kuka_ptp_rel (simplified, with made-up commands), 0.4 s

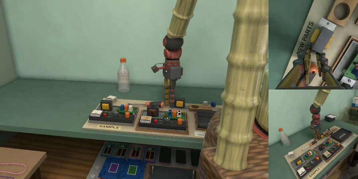R joints -2 39 35 74 0 32 88, 658 24 916, 0 0 -100, -100 -8 0, 13. Torso joints 395. Base. Camera -277 392 1375, 91 -19 -37, -21 -98 -1

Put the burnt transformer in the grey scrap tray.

PTP_REL {A1 -0.62, A2 -7.05, A3 -1.11, A4 4.10, A5 -0.13, A6 4.03, A7 -8.00}
